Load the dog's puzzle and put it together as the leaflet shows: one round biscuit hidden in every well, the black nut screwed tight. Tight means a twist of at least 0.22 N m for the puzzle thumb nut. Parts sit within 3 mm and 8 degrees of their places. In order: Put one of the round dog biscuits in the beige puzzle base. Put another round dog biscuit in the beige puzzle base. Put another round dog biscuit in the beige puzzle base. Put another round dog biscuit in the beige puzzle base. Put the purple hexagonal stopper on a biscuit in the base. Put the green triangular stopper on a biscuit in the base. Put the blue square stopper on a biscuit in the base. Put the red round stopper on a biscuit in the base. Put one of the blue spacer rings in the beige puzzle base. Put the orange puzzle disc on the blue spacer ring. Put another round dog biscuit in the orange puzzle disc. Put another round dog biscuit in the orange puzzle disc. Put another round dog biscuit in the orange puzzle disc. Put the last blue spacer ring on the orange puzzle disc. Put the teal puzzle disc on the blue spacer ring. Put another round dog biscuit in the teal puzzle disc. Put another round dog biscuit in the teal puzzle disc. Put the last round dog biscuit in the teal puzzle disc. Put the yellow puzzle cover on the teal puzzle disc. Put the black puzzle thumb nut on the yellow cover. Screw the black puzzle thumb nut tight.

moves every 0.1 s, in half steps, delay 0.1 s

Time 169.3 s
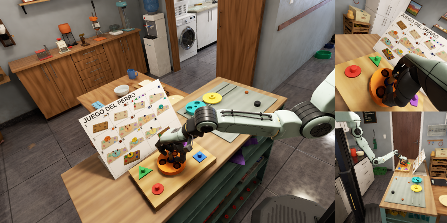C537 R484657374489599493417494555024t522527629i522586630m508553589r486548580e603615364

R538474564502506498500t495490512i497509512
R551490584502508498500t498490515i498510515
R552500594501508496500t500492512i499509512
R551506596501510496500t503490507
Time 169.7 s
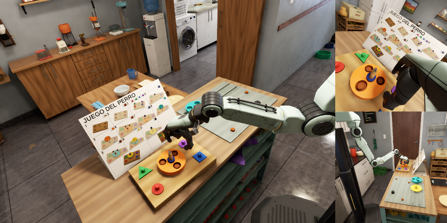C537 R492652387489599494419495558041t518515641i519598643m508553589r486548580e608617367

R545508597504510498500t503491503i501509502
R543510597503510496500t502493501
R541508600503510496500t501495500
R539508602503510496500t498497500i500502500
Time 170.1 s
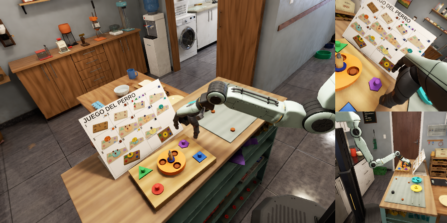C537 R502654408492600496423496564058t521504649i520609650m508553589r486548580e614618372

R535508602504508498500
R529506603504508498500
R527506603503510496500
R524506606503510496500
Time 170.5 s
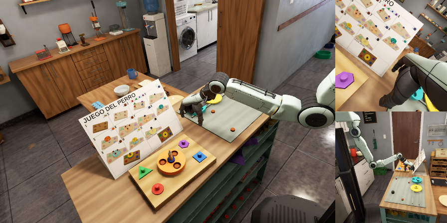C537 R511655434494600498428497569062t520501649i520611650m508553589r486548580e614618377

R522508606503510496500
R518506607504510498500
R515508603504510498500
R513508599504510498500
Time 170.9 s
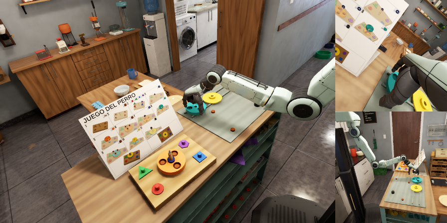C537 R516657457497600500433498574062t520501649i520611650m508553589r486548580e610615386

R507508584502508498500
R502508564502506498500
R501510538
R501510520
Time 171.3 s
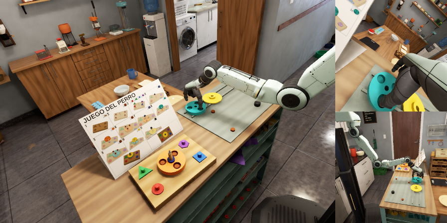C537 R518659474499600500437499578062t520501649i520611650m508553589r486548580e605610396

hold
hold
hold
R500500500
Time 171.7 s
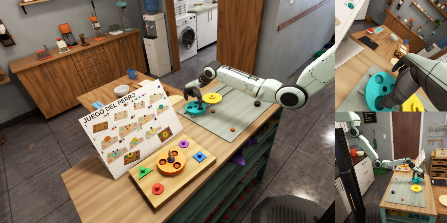C537 R518660475499600501437499578062t520501649i520611650m508553589r486548580e605610397

R500502500
R500508500500498500500
R498514500500494500500
R498522500
R500526500t500501500i500497500
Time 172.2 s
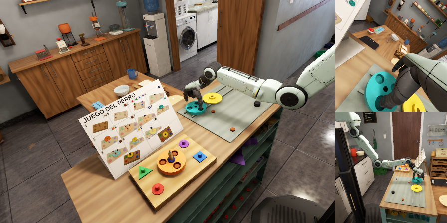C537 R518662476499600501436498576062t520501649i520611650m508553589r486548580e605610397

R500520500t500504500i500494500
R500512500i500494500
Rt500504500i500494500
Rt500505500i500494497
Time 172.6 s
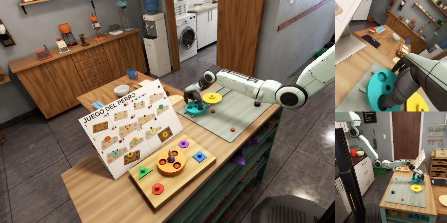C537 R517666476499600501435498576057t520503649i520606650m508553589r486548580e605610397

Rt500505500
Rt500505500i500500501
Rt500505500
Rt500506500
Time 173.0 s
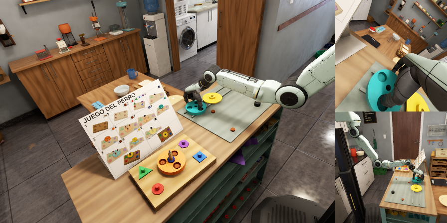C537 R517666476499600501435499576053t520505649i520603647m508553589r486548580e605609398

Rt500506498
Rt500506497
Rt500508500i500491500m500500499r500500499
Rt501512502i501483500m500500496r500500497
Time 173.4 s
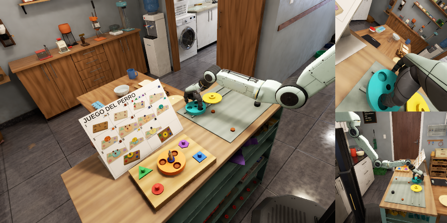C537 R518666476499600501435499576050t520510647i520605650m508553589r486548580e605610397

Rt501518501i502477499r500500496
Rt501519500i502479499m500500496r500500496
R502502498t501521499i502478499m500500496r500500497
R501490496m500500496r500500497
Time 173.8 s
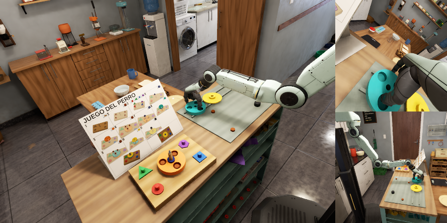C537 R517666476499600501435499576049t520510649i520603650m508553585r486548575e605609398

R500478488m500500496r500501497
R496466468
R495460444m500500496r500501497
R492460422500502500500
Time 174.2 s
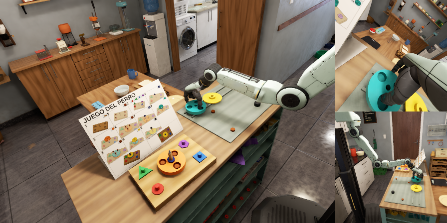C537 R517663474499600501435499576049t519510649i520602650m508553580r486549572e606611395

R488464405m500501497r500501497
R481468398
R479470396500502498500
R477472396i501479498r500501499
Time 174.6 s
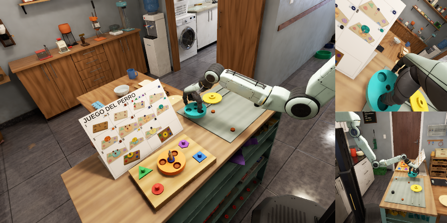C537 R514654453498600502436498577049t519510649i520602650m508554576r486550568e609615386

R473472397
R469472399498502500500
R465472400
R463472400
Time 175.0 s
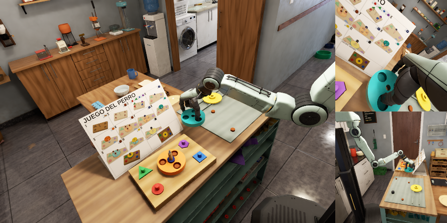C537 R510649433499600502437498578049t520509649i519602650m508554576r486551567e609616378

R461470402
R457470403500502498500
R453472403
R452472405
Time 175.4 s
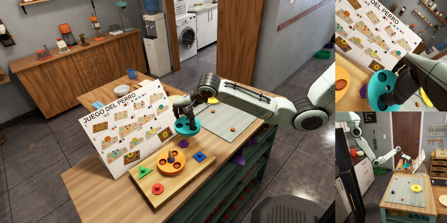C537 R500642409499600502438497579050t520509649i519602650m508554576r486551567e603614371

R450474408498502500500
R448478412
R449484416
R455498431
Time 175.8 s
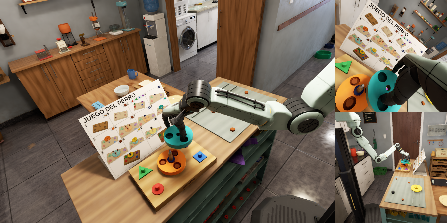C537 R489637389499600502440498580050t520509649i519602650m508554576r486551567e592610365

R465508448498500500500
R480514470
R493516489
hold
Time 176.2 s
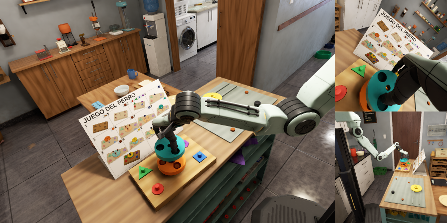C537 R481638377499600502440498580050t520509649i519602650m508554576r486551567e586606360

Rt500521498
hold
R500500500
hold
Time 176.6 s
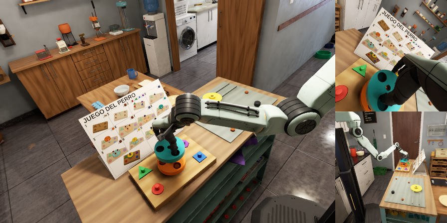C537 R481639377499600501440498580050t519509649i519602650m508554576r486551567e586606360

R498504502498498500500
R497506504496496501500
R497508504496496501500
R498510502
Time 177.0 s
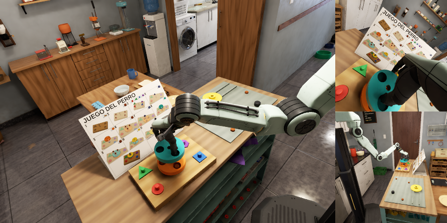C537 R480640377498600500438499579050t519509649i519602650m508554576r486551567e586606361

R500512500
R500510500
R500510500
R502510500
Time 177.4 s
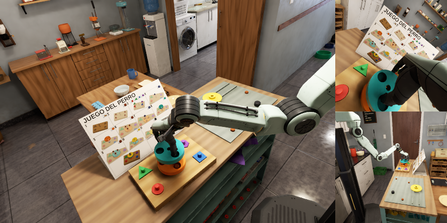C537 R480642377498600499438500578050t519509649i519602650m508554576r486551567e587606361

R502510500
R500510500
R500510500
R500510500
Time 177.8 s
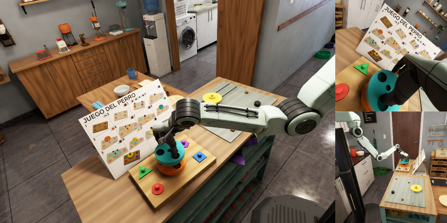C537 R480645377498600499438500578050t519509649i519602650m508554576r486551567e587607361

R500508500
hold
hold
hold
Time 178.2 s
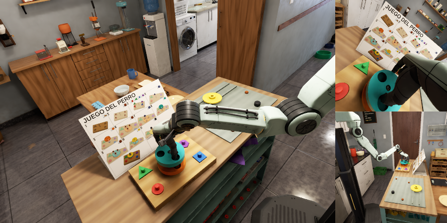C537 R480647377498600499438500578050t519509649i519602650m508554576r486551567e588607361

R502506500
R502514500
R502520500
R502522500
R500520500
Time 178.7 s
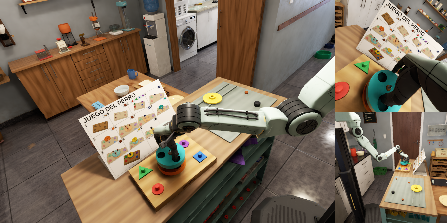C537 R480649377498600499438500578050t519509649i519602650m508554576r486551567e588607361

R500512500t500516499i502485499
R500504500t500505500i501495500
Rt500499500i499500500
Ri499500500
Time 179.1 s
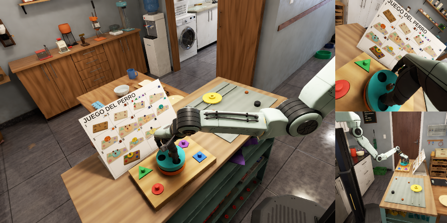C537 R480653377498600499438500578050t519509649i520603650m508554576r486551567e589608361

Ri500501500
Rt500499500
Rt500497500i500502500
Rt500495500i500505500m500499504r500499503
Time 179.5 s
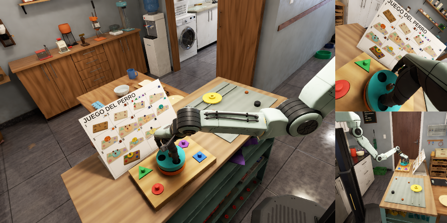C537 R480653377498600499438500578053t519507649i519604650m508554576r486551567e589608361

Rm500499507r500497507
Rt501499500m500500507r500497508
Ri501500500m500500507r500499507
Rm500500506r500500505
